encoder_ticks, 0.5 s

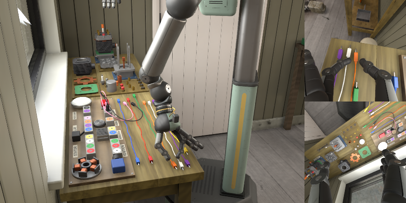R joints 127 -2 -118 79 -69 42 80, 547 40 454, 0 0 -100, 0 100 0, 126, tips 0 -75 145, 23 74 147, 0 74 147, -23 74 147. L joints 47 82 -112 96 -55 -38 -36, 130 656 34, -31 52 -79, 85 53 2, 20, tips 0 20 145, 23 -103 129, 0 -18 147, -23 -101 131. Torso joints 910. Base. Camera -32 1587 686, 22 -88 -43, -97 -24 -1
3494,2023,705,2946,1268,2523,2956,126,0,-75,145,23,74,147,0,74,147,-23,74,147,2580,2976,777,3140,1426,1614,1636,20,0,20,145,23,-103,129,0,-18,147,-23,-101,131,910,0,0,2048

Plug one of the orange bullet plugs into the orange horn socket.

3494,2023,706,2947,1268,2524,2957,126,0,-75,145,23,74,147,0,74,147,-23,74,147,2552,2920,765,3078,1427,1603,1654,20,0,20,145,23,-103,129,0,-17,147,-23,-103,128,910,0,0,2048
